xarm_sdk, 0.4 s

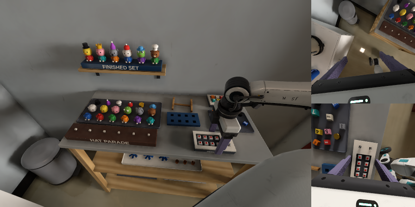R 294 -407 31, -3 -5 -100, -83 55 0, 95. L 508 302 311, 0 0 -100, 0 -100 0, 128. Base. Head -29 42. Camera 143 -40 516, 65 -36 -67, -48 -88 0
right.set_servo_cartesian([294.0, -406.8, 30.5, -180.0, -3.4, -123.5])
right.set_gripper_position(632)
left.set_servo_cartesian([508.0, 302.4, 311.3, 180.0, 0.0, 0.1])
left.set_gripper_position(850)
base.move(0.0, 0.0, 0.0)
head.move(-28.7, 42.1)

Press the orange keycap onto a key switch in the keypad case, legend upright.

right.set_servo_cartesian([296.1, -410.5, 52.4, -179.8, -0.1, -124.2])
right.set_gripper_position(367)
left.set_servo_cartesian([508.2, 302.2, 311.3, 180.0, 0.0, 0.1])
base.move(-0.1, 0.0, 0.0)
